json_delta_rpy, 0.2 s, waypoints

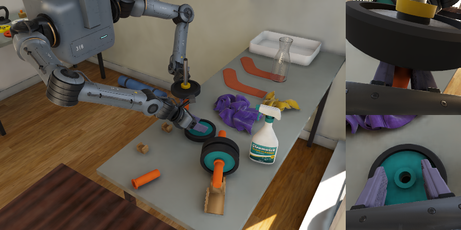R 587 69 43, 39 66 -64, 86 -50 0, 56. L 449 169 61, 64 -77 0, -77 -64 0, 27. Base. Camera 1099 -795 826, -49 64 -59, 81 59 -3

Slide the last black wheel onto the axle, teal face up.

{"right": {"position": {"x": 0.6, "y": -0.4, "z": -4.9}, "rotation": {"roll": -0.1, "pitch": 0.0, "yaw": 0.0}}, "left": {"position": {"x": 0.0, "y": 0.1, "z": 0.0}, "grip": 0.01}, "base": {"forward": 0.0, "left": 0.1, "turn_left": 0.0}}
